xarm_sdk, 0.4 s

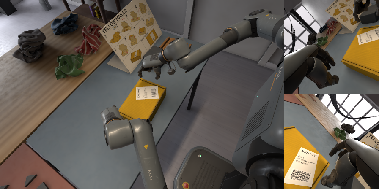R 551 -121 146, 12 2 -99, 95 30 12, 41, tips 17 7 124, 27 86 125, 6 44 74, -13 40 66. L 523 163 164, 12 -5 -99, -88 45 -13, 27, tips 16 -25 124, 25 -68 125, 6 -68 125, -15 -69 121. Base. Camera 230 311 794, 37 -41 -83, -83 -55 -10
right.set_servo_cartesian([551.0, -120.7, 146.1, 173.0, 0.9, 107.6])
right.set_gripper_position(365)
right.move_thumb(16.6, 6.9, 123.6)
right.move_index(27.1, 85.6, 125.0)
right.move_middle(5.6, 43.6, 74.4)
right.move_ring(-13.1, 40.2, 66.3)
left.set_servo_cartesian([523.5, 162.5, 164.5, -172.3, 0.4, -116.8])
left.set_gripper_position(236)
left.move_thumb(16.3, -25.1, 123.7)
left.move_index(25.5, -68.3, 124.7)
left.move_middle(5.6, -68.4, 124.8)
left.move_ring(-14.5, -68.6, 121.2)
base.move(0.0, 0.0, 0.0)

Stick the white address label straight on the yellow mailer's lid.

right.set_servo_cartesian([542.6, -71.9, 105.7, 177.3, 0.1, 116.4])
right.set_gripper_position(366)
right.move_thumb(16.7, 6.4, 124.0)
right.move_index(26.7, 85.9, 125.0)
right.move_middle(5.6, 43.7, 73.9)
right.move_ring(-13.2, 40.5, 66.3)
left.set_servo_cartesian([523.4, 162.6, 164.4, -172.3, 0.3, -116.8])
left.set_gripper_position(235)
left.move_thumb(16.3, -24.6, 123.5)
left.move_index(25.3, -68.1, 124.9)
left.move_middle(5.6, -68.1, 125.1)
left.move_ring(-15.1, -69.3, 121.3)
base.move(0.1, 0.0, 0.0)
